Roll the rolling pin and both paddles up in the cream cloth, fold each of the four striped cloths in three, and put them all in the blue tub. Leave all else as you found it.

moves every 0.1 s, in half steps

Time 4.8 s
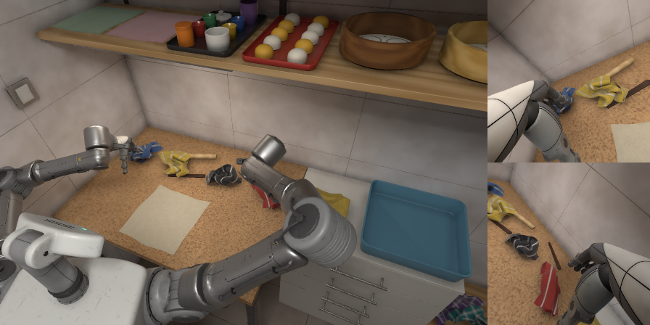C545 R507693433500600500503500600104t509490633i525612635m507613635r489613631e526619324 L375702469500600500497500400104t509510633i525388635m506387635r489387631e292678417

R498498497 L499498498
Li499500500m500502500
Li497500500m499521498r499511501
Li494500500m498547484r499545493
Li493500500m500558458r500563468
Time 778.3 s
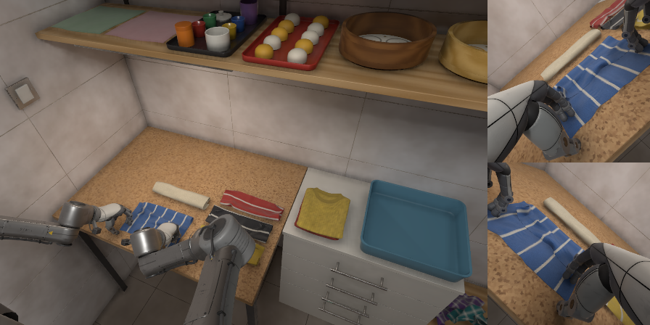C545 R416748399499600500525500597039t514524634i526578635m507578635r489543571e481654341 L365748421499600500445499416039t514477634i526422635m507422636r489456571e290647360

hold
hold
R502498499
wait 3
L501500497
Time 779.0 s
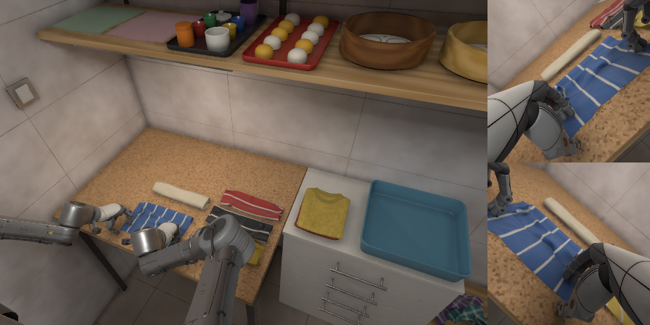C545 R416748399499600500525500597039t514524634i526578635m507578635r489543571e481654341 L365748421499600500445499416039t514477634i526422635m507422636r489456571e290647360

R501500497 L501502497
R501502497 L501504497
L501506497
R501500497 L501508497
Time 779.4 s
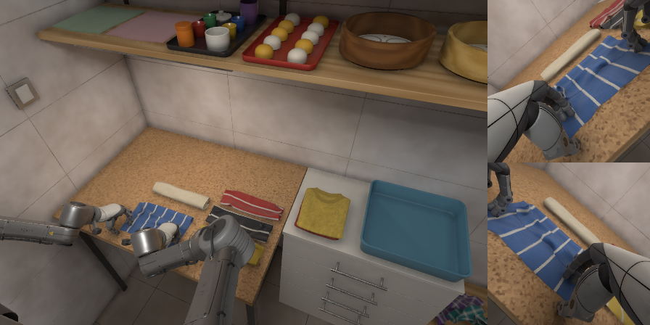C545 R416748399499600500525500597039t514524634i526578635m507578635r489543571e481654340 L365749421499600500445500416038t514477634i526423635m507422635r489456571e290648360

R501502497499500498500 L501506497500500500500i500499501
hold
Li500498501
hold
hold
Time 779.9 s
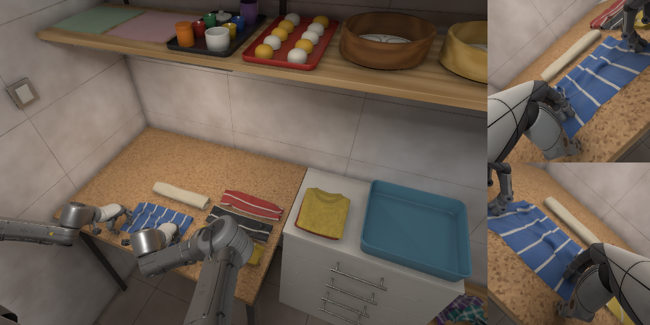C545 R416748399500600500525500597039t514524634i526578635m507579635r489543571e481654341 L365749421500600501445500416038t514477634i526424635m507423635r489456571e290648360

R502502499t501504500i500497500m500497500 L501506497t501496500i500503500m500503500
R503502501t501506500i500496500m500495500 L502504499t501494500i500505500m500504500
R502500503i500496500 L503504501m500504500
R503502505t501506500i500495500m500495500 L504504502t501495500i500505500m500505500
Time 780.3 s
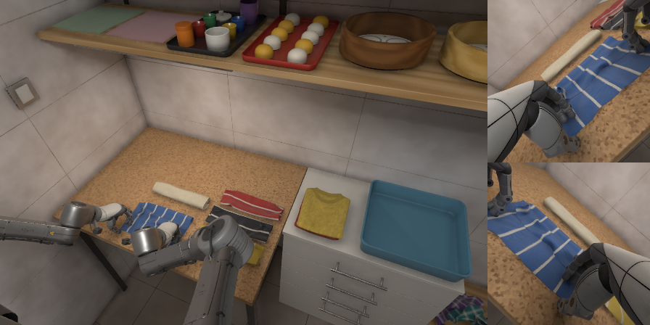C545 R416748400500600500525500597032t515527634i526575635m507576635r489543571e481654341 L365749422500600501445500416031t515473634i526426635m507426635r489456571e291648360

R502502503t501505500i500496500m500495500 L503504501t501495500i500505500m500504500
R504502502t501506499i500496500m500495500 L504506502i500505500m500505500
R505502504t501507499i500495500m500495500 L504506502t501495500i500505500m500505500
R503502505t501506500i500495500m500495500 L503504501t501495500i500505500m500505500
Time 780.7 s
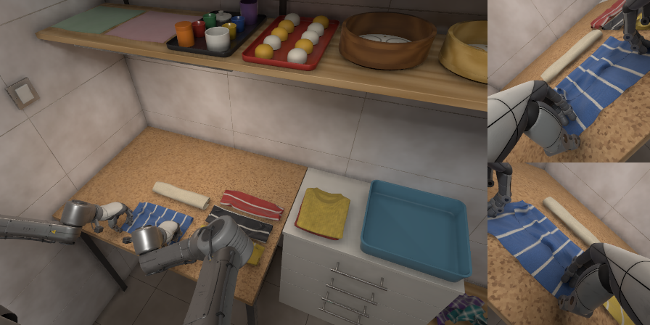C545 R417748401500600500525500597020t516533634i526569635m507569635r489543571e480654341 L366748423500600500445500416023t515472635i525432636m507432635r489456571e291648361

R502502503i500496500m500495500 L503506501t501493500i500506500m500505500
R502502503t501503500i500495500m500495500 L504506502t501492499i500506499m500505500
R505502504t501506500i500495500m500495500 L504506502t501492499i500506499m500505500
R503504505i500495500m500495500 L504506502t502491499i500506500m500505500
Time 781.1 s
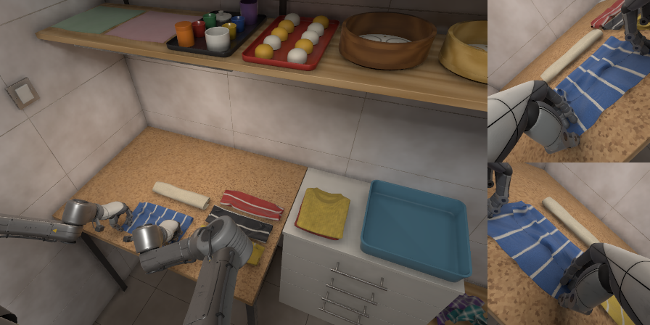C545 R417748402500600500525500597013t516535635i526563636m507564635r489543571e480654341 L366748423499600500445499416015t515469635i526439635m507438635r489456571e292648362

R503504505t501507500i500495500m500495500 L505504504i500504500m500505500
R503504505t502509499i500495500m500495500 L506504506t502489499i500505500m500505500
R504504507t502510499i500494500m500495500 L506504506t502490499i500506500m500505500
Rt502512498i499494500m500495500 Lt502488499m500505500
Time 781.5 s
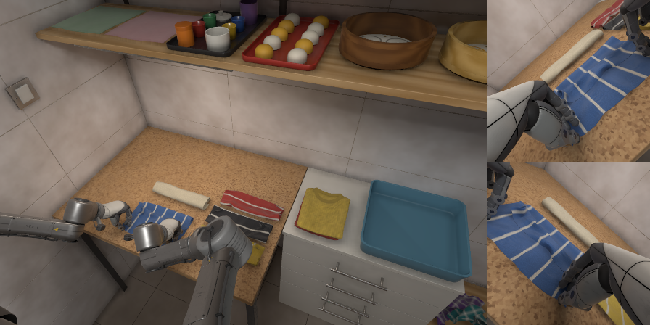C545 R417748403500600499525501597004t516537636i526557636m507557635r489543571e480654341 L367748424499600500445499416005t516466636i526444636m507444636r489456571e293648363

Rt502512498i499494499m500495500 Lt502487498i500506499m500505500
R502502499t502511499i500495499m500495500 Lt502487498m500504500
Rt502510499m500496500 Lt502486498
Rt501508498i500498500m499498499 Lt502488498i500499500
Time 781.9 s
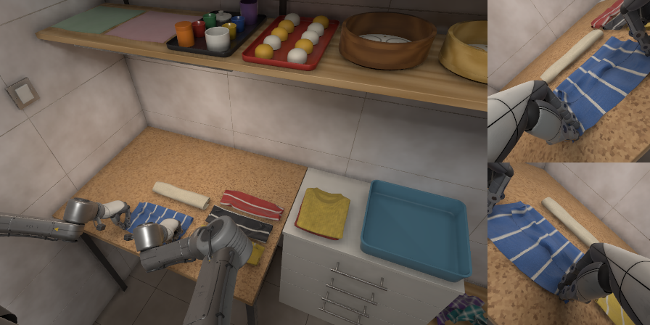C545 R417748403500600499525501597000t517542636i526553635m507553636r489543571e480654341 L367748424499600500445499416000t516462637i526449635m507448636r489456571e293648363

Rt502515495i498494498m499494497r500500498 Lt502484496i499503499m500504498r500500499
Rt503522492i496491496m499491495r500500497 Lt503478493i498506498m499507496r500500497
R503502501t503523491i497491496m499491495r500500497 L503506501t503476491i497509497m499509495
Rt503523491m499492496r500500497 Lt503476491r500500497
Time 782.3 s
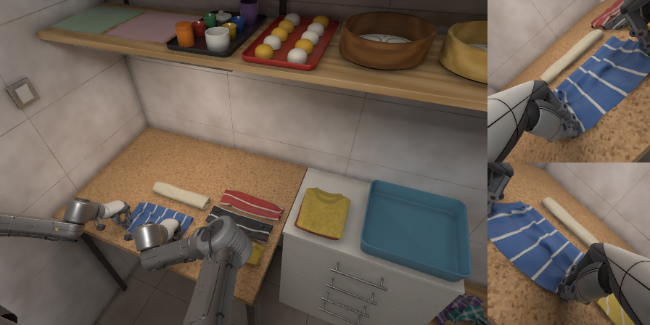C545 R417748403500600500525500597000t517543636i525550634m507550634r489543569e480654341 L367748424499600500445499416000t517457636i526450635m507451635r489456569e293648363

Rt503523491r500500497 Lt503477491m499507496r500500497
Rt503523491r500500497 Lt503477491r500500497
R503498501t503523491r500501497 L502502499t503477491r500500497
R503494501t503523491r500501497 L503498501t503477491r500499497
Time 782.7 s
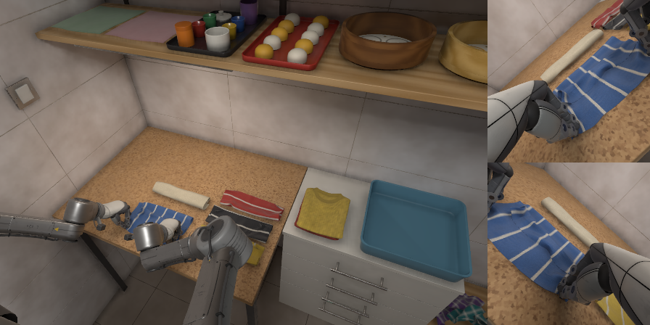C545 R417748403500600500525500597000t517544636i526550634m508550635r489544564e480654341 L367748424499600500445499416000t517457636i526450634m507451634r489456565e293648363

R503490501t503523491r500501497 L503492501t503477491r500499497
R502486499t503523491r500501497 L503486501t503478492r500499497
R503484498t503523491 L502482499t503478492
R503484498t503523491r500501498 L502484499t503478492r500499498
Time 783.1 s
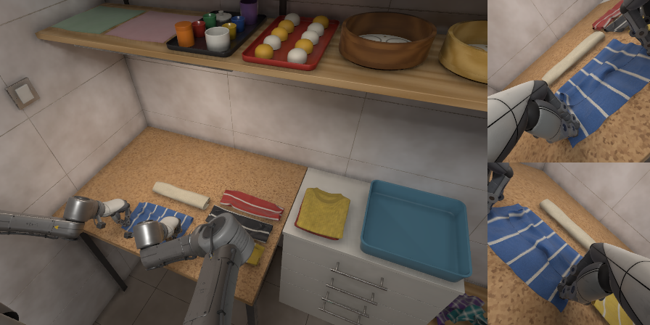C545 R418746404500600500525500597000t517544636i526550634m508550635r489545561e481653341 L368746425499600500445500416000t517457636i526450634m507451634r489455561e293647363

R502488499t503523491r500501499 L500488500t503478492
Rt500502499i499505501m499505501r500500502 Lt503478492r499499499
Rr500499506 L501496497t501497499i500495501m500494501r500500503
R501498497r500498507 Lr500502506
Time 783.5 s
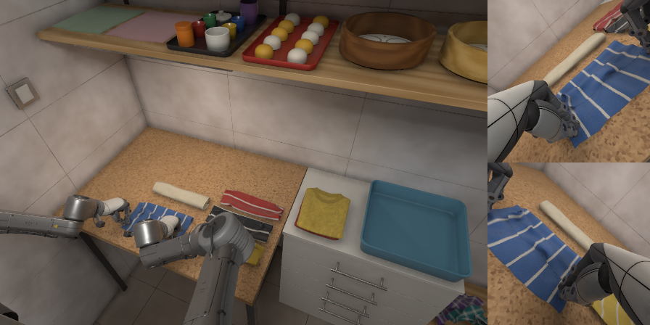C545 R418745404500600500525500597000t517542636i525552635m507553635r489545565e481652341 L368745425499600500445500416000t517457636i526449635m507449635r489454562e293646363

Rt501504499r500498506 Lr500502507
Rr500499504 Lr500502506
Rr500500503 Lr500501504
R501498497i501503501 Lr500500503
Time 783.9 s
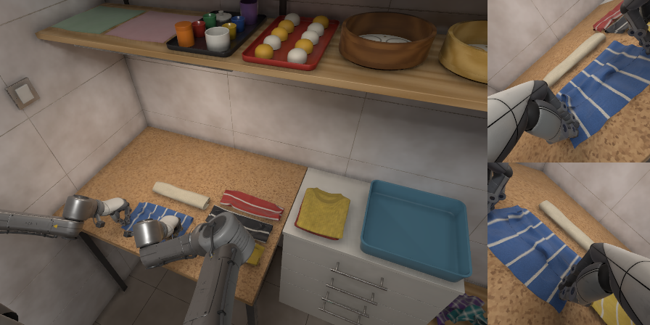C545 R418745404500600500525500597000t517542636i525552635m507554635r489544570e481652341 L368745425499600500445500416000t517458636i525448635m507445635r489457569e293646363

Rt501504499
Rt501503499 Lt501497499
Ri501502500 Lr500500501
hold
Rt501503499
Lt501496499
hold
hold
hold
Li501496501
hold
hold
Lm500501500
hold
Lt501497499
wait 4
Ri501503501
Lr500500499
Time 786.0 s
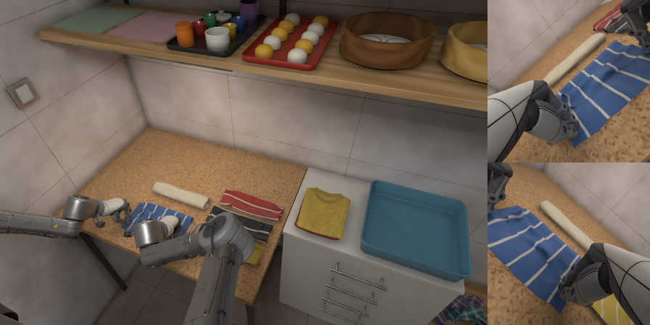C545 R418745404500600500525500597000t517543635i526552635m507555636r489544570e481652341 L368745425499600500445500416000t517458635i525448635m507446635r489456571e293646363

Ri501503500
hold
Ri500502500
hold
L501498497
Rm500499499
hold
Rt501503499
Rr500500499
Ri501502500
Rt501504498
hold
Rm500499500r500500499
Rt501506499i501502500r500500498
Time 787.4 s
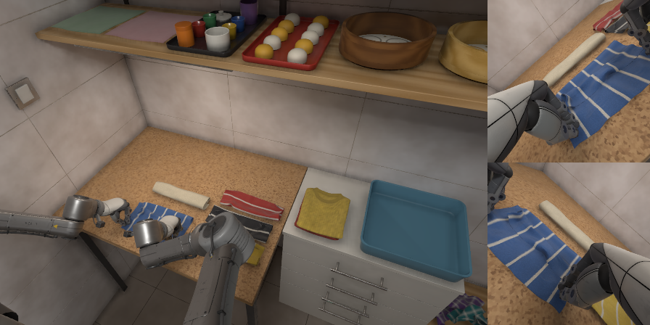C545 R418745404500600500525500597000t517543634i526552635m507554635r489544569e481652341 L368745425499600500445500416000t517458635i525448635m507446635r489456570e293646363

Rr500500498
Rt501505499i501503500r500500498
Rt500502499i501504501m499500500r500500499
Rr500500501 Li501496501
Rt501503499i501503500r500500502
Rt501505498i501503500m500499499
Ri500503500 Lt501497498
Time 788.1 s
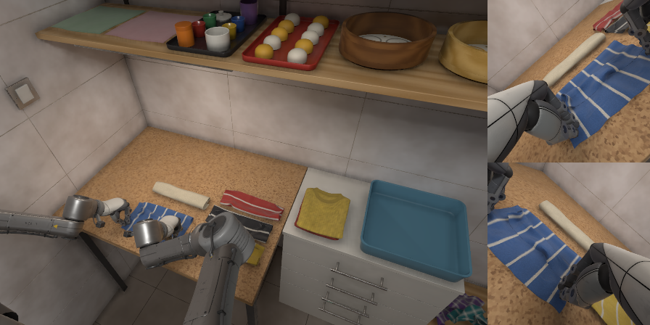C545 R418745404500600500525500597000t517543635i526553635m506554635r489544569e481652341 L368745425499600500445500416000t517458635i525448635m507446635r489456570e293646363

Ri500503500r500500499
Rt501505499i500502500r500500498 Li501496500m500500499
Ri501502500 Lt501494498i501497500m500501499r500500499
R500496496t501504499i501504500m500501500 L501496497t501495499i502495501m500500499
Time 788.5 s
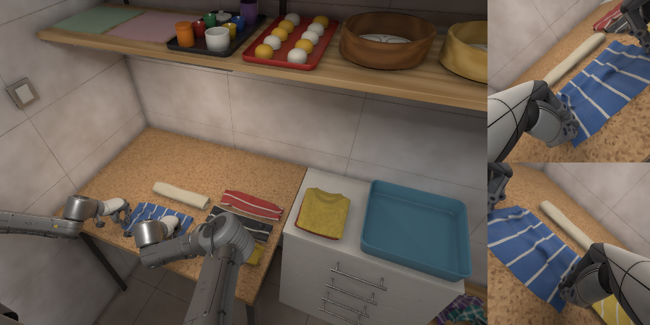C545 R418745404500600500525500597000t517543635i525553635m506553634r489544567e481652341 L368745425499600500445500416000t517458634i525448635m507446635r489456570e293646363

R499494494t499495500i502510502m501508501r500500501 L498494497t499504500i503488502m500492501
R501492493t497484500i503520502m500514501r500500503 L497490495t497516500i503480502m500485501r500500501
R500490491501498502500t497479500i502520500m500522501r500500504 L495488496t497521500i502480500m500478501r500500502
R498490488i501518499 L494488494499500498500i500482498
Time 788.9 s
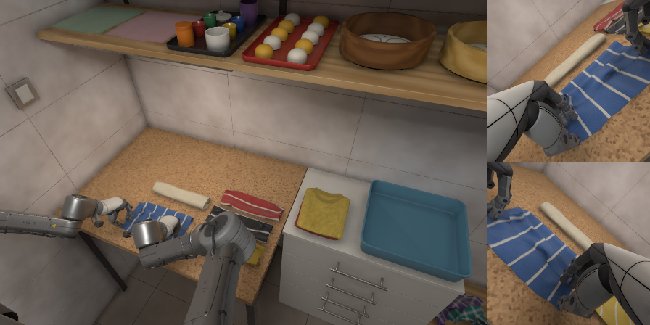C545 R418744403500600500525500597022t515530635i528568637m507568635r489544570e482651341 L367744425499600500445500416022t515470634i528432637m507432636r489456570e292645362

R498492488i499511499 L494490494t499507500i499489499
R499494489t500498500 L495494491i498495500
R499498489i499501500 L495498491i499499500
R497502490t500501500i499500500 L497502490
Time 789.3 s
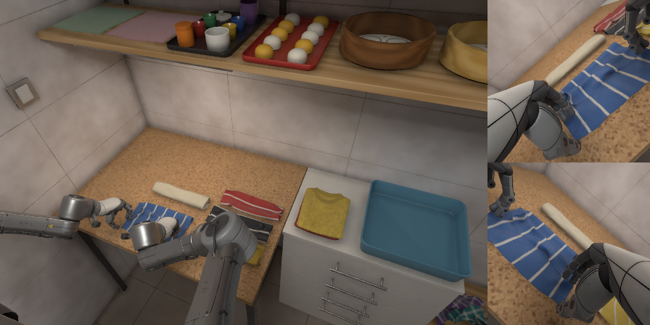C545 R417743401499600500524500597040t514522634i527579636m507577636r489544571e483651341 L365743424500600500445500416039t514477634i526421636m507423636r489456571e291644361

R497508490 L498506492t500499500
R498510492i499499499e488508500 L501510493i500501500
R502512495t500501500e491506500 L500512496t500499500i499501500
R501510497 L500512496
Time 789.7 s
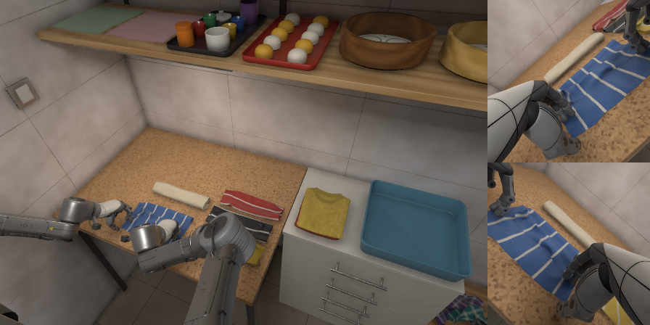C545 R416746400499600500525500597038t514523634i526577635m507577636r489544571e482652341 L365746423500600500445500416038t514477634i526422636m507423636r489456571e291645361

R501510497 L501510497
R500508496 L501506497
R500508496 L501506497
R501504497
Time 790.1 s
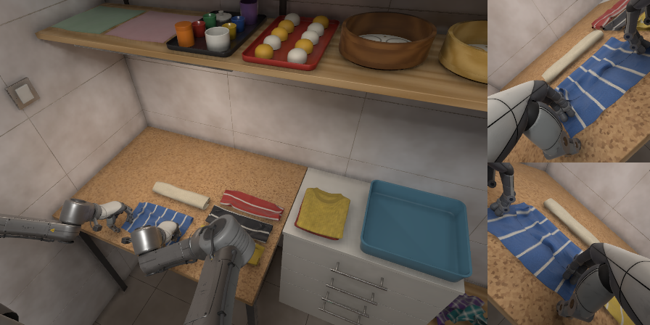C545 R416748400499600500524500597038t514524634i525577635m507577636r489544571e481654341 L365748423500600500445500416038t514476634i525422636m507423636r489456571e291647361

hold
L501498497
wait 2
L501500497
R501500497 L501502497
R501502497 L501504497
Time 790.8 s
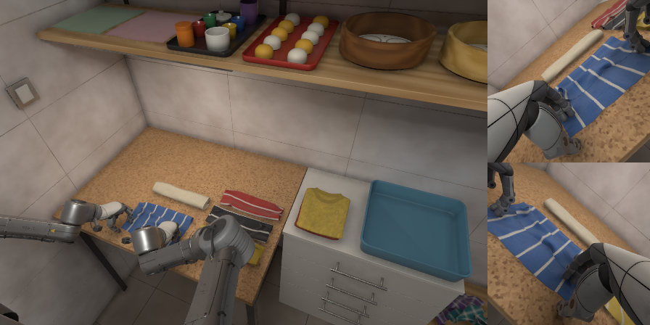C545 R416748400499600500525500597038t514524634i525577635m507577636r489544571e481654340 L365748423500600500445500416038t514476634i525422636m507423636r489456571e291648361

R501502497 L501506497
L501508497
R501502497
Li501499500
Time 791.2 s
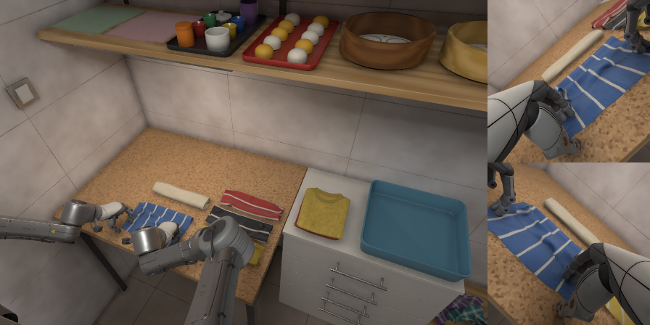C545 R416748400499600500525500597038t514524634i525577635m507578636r489544571e481655340 L365749423500600500445501416037t514476634i525423636m507423635r489456571e291649360

R502502499
hold
Lm499498500
Lt500499500
Rt501503500i500498500m500497500 Lt501496500i500503500m500502501
Rt501506500i500496500m500495500 Lt501494500i500505500m500504501
R502500499498500501500i500496500 L501506497498502501500
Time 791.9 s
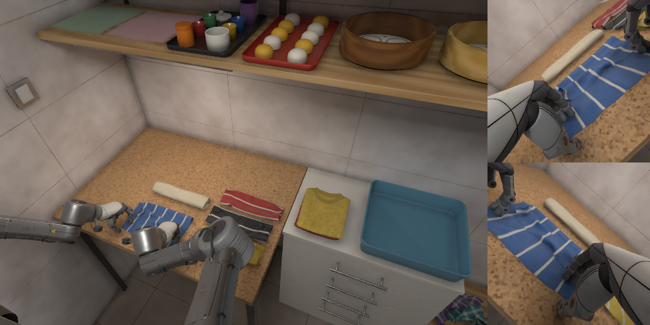C545 R416748400500600501524500597034t515526634i525576635m507576635r489544571e481655340 L365749423500600500445500416035t514475635i526424636m507424635r489456571e291649361

R502502499497500502500t501505500i500495500m500495500 L501506497497500502500t501494500i500506500m500505500
R502502499t501505500i500495500m500495500 L501506497497500502500t501494500i500506500m500505500
R502502499496500500500i500495500m500495500 L500506496497500502500t501495500i500506500m500505500
Rt501504500i500495500m500495500 L500506496497500502500t501495500i500507500m500505500
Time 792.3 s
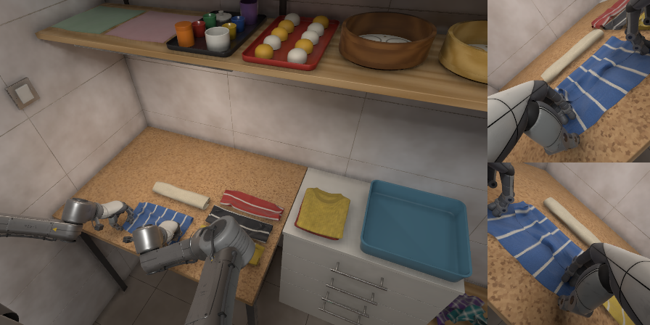C545 R417748401499600499524501597023t516533634i526570636m507572635r489544571e481655340 L366748424500600499445499416023t515468635i526428636m507429635r489456571e292648362

R501502497497500502500t501504500i500495500m500501500 L500508496496500505500t501495500i500502499m500505500
R501502497497500502500t501504500i500494500m500502500 L502508495t501495500i500501499m500505500
Rt501504500i500493499 L502508495495500503500t501495500m500505500
R499504498496500500500t501504500i500498499 Lt501495500m500505500
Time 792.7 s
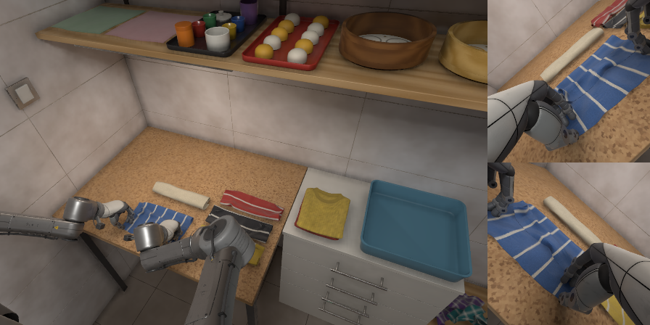C545 R417748402499600497524503597016t516537634i526568636m507572635r489544571e481654340 L366748425499600498445497416014t516462635i526430635m506433635r489456571e293647363

R499504498t501504500 L500506496495500503500t501495500m501500500
R499502498496500500500t501504500 Lt501495500m500499500
R500502500497500502500t501504500 L500508496t501495500
R500504500497500502500t501504500 L500508496497500502500t501494499
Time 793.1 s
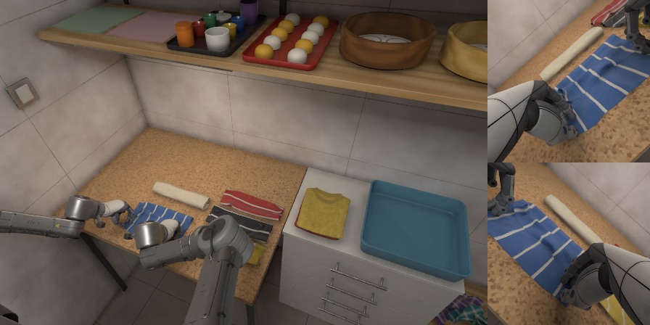C545 R417748402498600495525505597011t517542634i526567635m507571635r489544571e481654341 L366748425498600496445496416010t517458635i526430635m507434635r489456571e294646364

Rt501504500 Lt501494499
Rt501504500 L500506496t501494499
Rt501504500 Lt501493497i500503499m500503499r500500499
Rt501504500 L500508496t501488495i499506499m500506498r500500497
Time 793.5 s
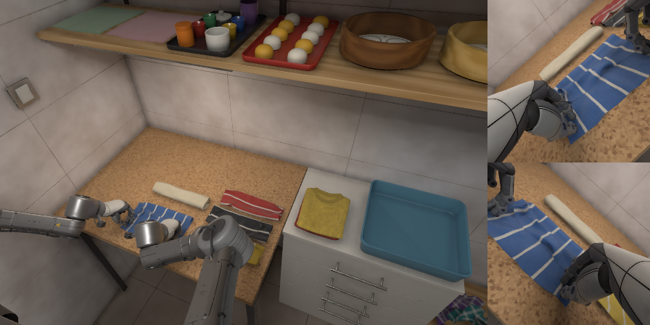C545 R417748402498600495525506597006t518547635i526566635m507571634r489544571e481654341 L366748425497600495445495416002t518450634i525430635m507434635r489456571e294646364

Rt500504498i499499500m500499500 Lt501487494i499508498m500508497
Rt501510496i499495499m500496499r500500497 Lt500491496r500500497
Rt501515493i499492498m500493498 Lt498509504i501497501m500498502r500500503
Rt501512495r500500497 Lt498507504m500501502r500500503
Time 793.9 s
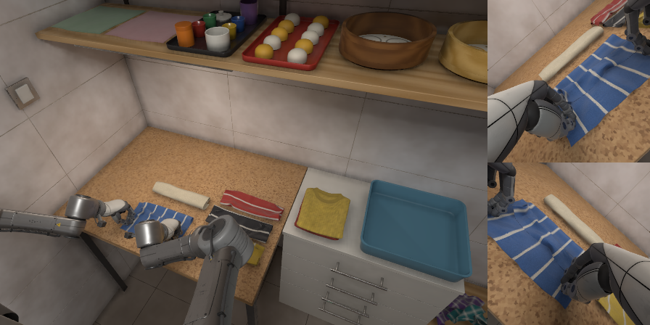C545 R417748402498600495525506597000t519553632i525565635m507568634r489544569e481654341 L367749425498600495445495416000t520443631i525432635m507440633r489456568e294646365

Rt500509496i499493498r500500497
Rt499493503i500499500m500503502r500500503 Li500498501m500504501
Rt499495503i500496500m500500502 Lm500505500
R500502496i500501500m500499502 L499506494m500501500
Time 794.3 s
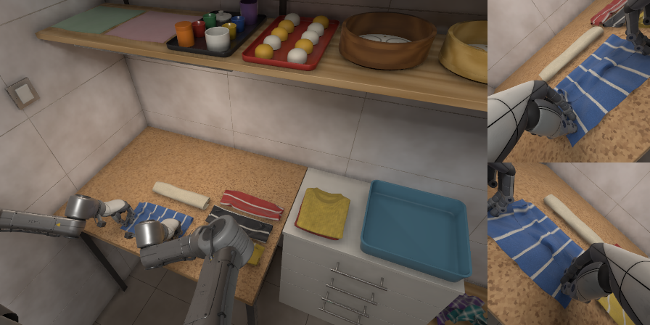C545 R417748402498600495525506597000t519551634i526565635m507566634r489544570e481654341 L367748425497600496445495417000t518451635i525432635m507441636r489456571e294646365

R500496496m500497501 L499500494t501493498i500502500m500503499r500500499
R500492496m500496500 L498496497t501486495i500505499m500505497r500500497
R502488499m500495500 L501490497t502483493i499508498m499508496
R502484499i500501500m500495500 L502486499t501486494r500500497
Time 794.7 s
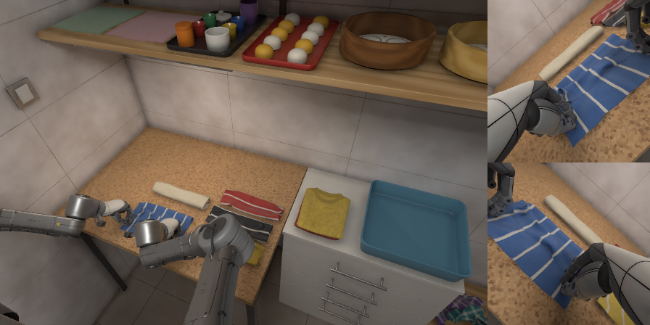C545 R417748402498600494525506597000t518550634i526566635m507562635r489544571e481653341 L366748425497600495445494417000t519445633i525433635m507442635r489456569e294645365

R502484499m500495500 L502482499t501488495r500500497
R502488499m500495500 Lt500490496r500500497
Rt500500499i500499500m500499499 L501494497t500490496r500500497
R501498497t500507496i499496499m500496497r500500498 Lt500492496r500499497
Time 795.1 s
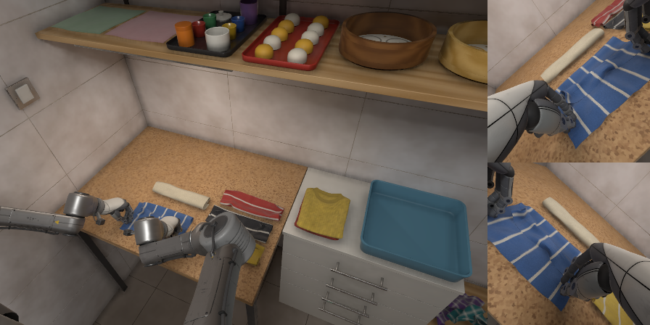C545 R417745403498600494525506597000t518549635i526567635m507557636r489544571e482652341 L366746425497600495445494417000t520443632i525433635m506447633r489456565e294643365

Rt501513494i499493498m499494496r500500497 Lt499501499i500503499m501499501r500499497
R501496497502498499500t500508496i499496499m499496498 L501496497502502499500t499506500i500500499m501496502r500500499
R502494495502496499500t498491500i500506500m500508500r500499500 L500492496502506499500t497519502i500493501m501485503r500501503
R501492493504494500500t496478502i501515501m501522501r500500502 L497490495503508498500t494533503i501485501m501474503r500501506
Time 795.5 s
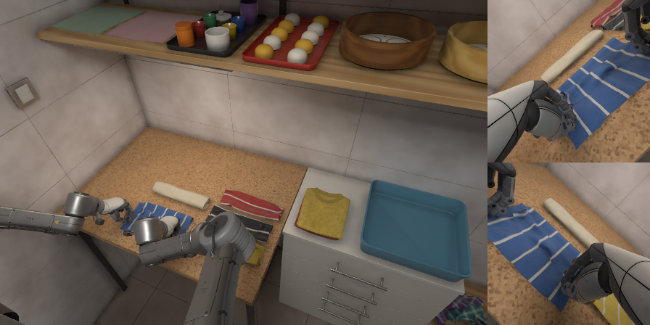C545 R417745403498600495524506597000t519552632i525564634m506556634r489544568e482652341 L366746425497600495444495417000t519446632i525433635m506446633r489456563e294643365

R501490493506490499500t495473502i501517501m500519501r500500503 L496490493505512497500t495529502i500485501m500478502r500500507
R502490492506490499500t496475501i500513501m500518501 L496490493505514497500t496523500i500490500m500483500r500500505
R502492492506490499500 L496490493505514497500t498511499r500500503
R501494493506490499500 L499490494505512497500t499506500i500499500m500495500
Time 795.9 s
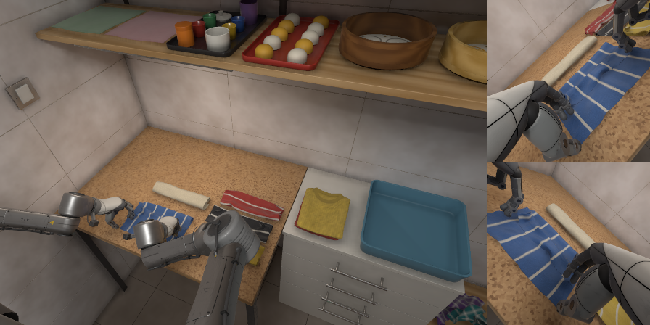C545 R417743402500600499517501599044t514522634i526582636m507581635r489544571e485651341 L366744424499600499436499423048t513481634i526416636m507417636r489456571e292642363

R501496493504492500500 L499494494502508496500
R501498493 L497498495501504497500
R501500493t500499500 L497500495
R499504494 L499504494
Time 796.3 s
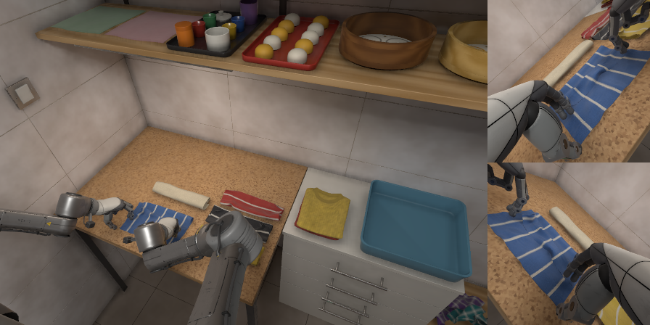C545 R417743401500600501513499599047t513519634i525583636m507583635r489544571e486651341 L365743424501600500433501425050t513483634i526416636m507416636r489457571e291642361

R499508494 L499506494
R500510496 L499508494
R501508497 L500508496
R501508497 L502508496
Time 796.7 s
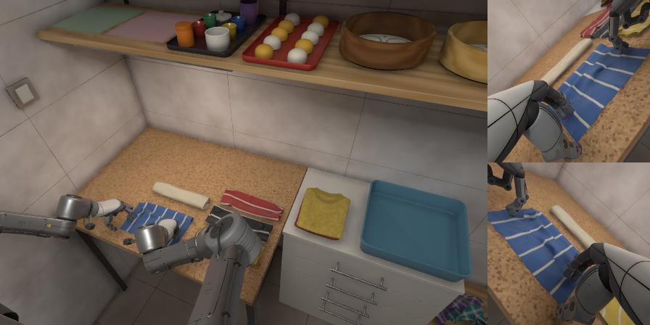C545 R417745400500600501513499599048t513519634i525583636m507583635r489544571e485653340 L365745423501600500434501425050t513483634i526416636m507416636r489457571e290643361

R501508497 L503508498
R501506497 L501508497
R501506497 L501506497
R501506497 L501504497
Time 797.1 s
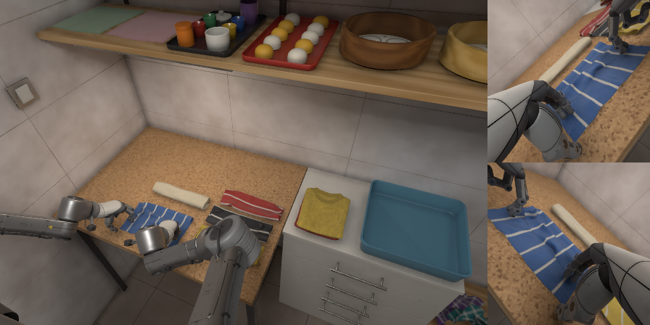C545 R417747400500600501513499599048t513519634i525583636m507583635r489544571e485654340 L365747423501600500433501425050t513483634i526416636m507416636r489457571e291645361

R501504497 L501504497
hold
hold
hold
R501500497 L501500497
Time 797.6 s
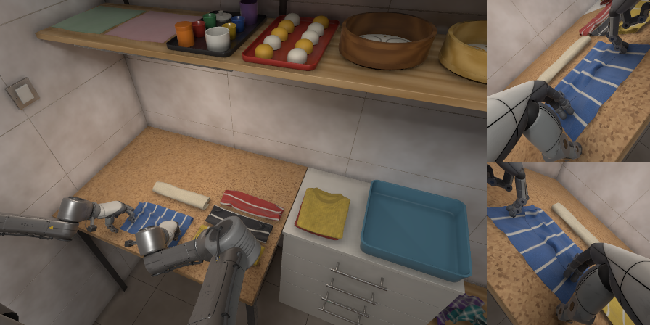C545 R417748400500600501513499599048t513519634i525583636m507583635r489544571e485655340 L365748423501600500433501425050t513483634i526416636m507416636r489457571e291646361

R501502497 L501504497
L501506497
R501500497 L501506497
R501502497 L501508497
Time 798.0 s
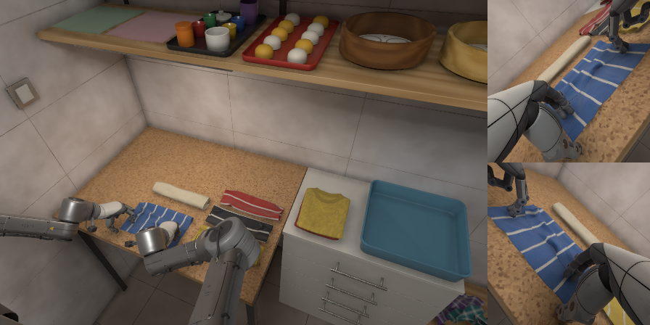C545 R417748400500600501513499599048t513519634i525583636m507583635r489544571e485655340 L365749423501600501433501425050t513483634i526416636m507417635r489457571e291647361

hold
R502502499m500499500 Lt500499500
hold
Li500500499
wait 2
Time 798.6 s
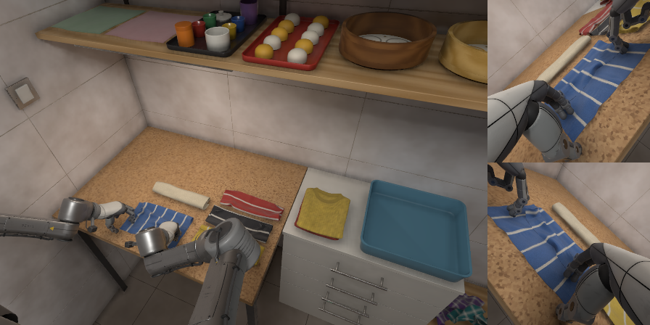C545 R417749400500600501513499599048t513519634i525583636m507583635r489544571e484656340 L365749423501600500433501425050t513483634i526417635m507417635r489457571e291647361

R502502499t501503500i500496500m500497500 Lt501496500i500503500m500503500
R501502502t501507500i500493500m500493500 L502506499t501492500i500507501m500507500
R502502503t502510500i500490500m500490500 L503506501t502489500i500510501m500510500
R502502503t502510500i500494500m500490500 L503506501t502487500i500509500m500511500
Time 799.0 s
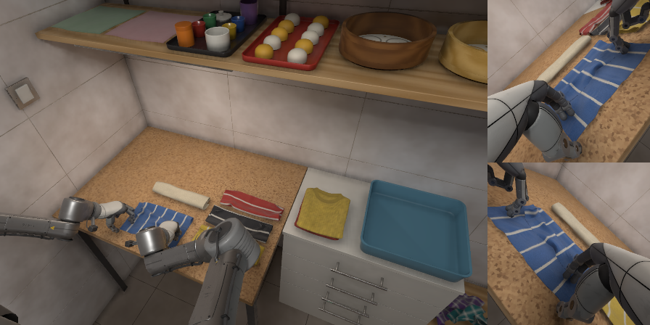C545 R417748401500600501513499599041t514522634i526579636m507580635r489544571e484656340 L365749424501600500433501425046t513482634i526421635m507419635r489457571e292647362

R501502502t501503500i500493499m500495500 L504506500t501493500i500506500m500505500
R501502502t500502500i500494499m500496500 L504506500t501494499i500502499m500503500
R501502502t500501499i500496499m500498499 L505506502t501493499
R502504503t501509498i499495499m500495499r500500498 L505506502t501490498i499504499m500503499r500500499
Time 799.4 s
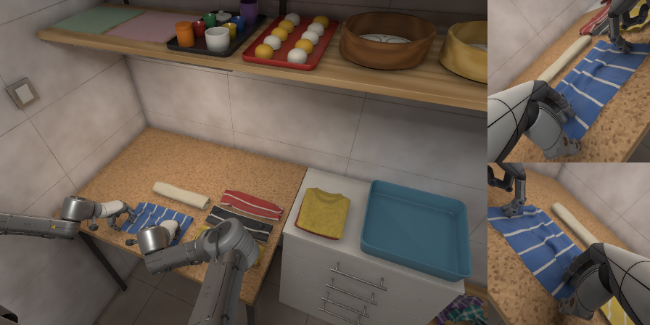C545 R417749402500600501513499599028t515528634i526572635m507572635r489544571e484656340 L366749424500600500433500425035t514478635i526426635m507428635r489457571e292647362

R502504503t501516496i499493498m500493497r500500497 L506506503t502484497i499507499m500505498r500500497
R502504503t501515496i499493498m500493498r500500497 L507504505t502478495i499509498m500507497
Rt500510497i499493498m500495498r500500497 L506504503t502479495r500500497
R502502499t499503500i499495500m500498500r500500497 Lt500489497i500505499m500504499r500500497
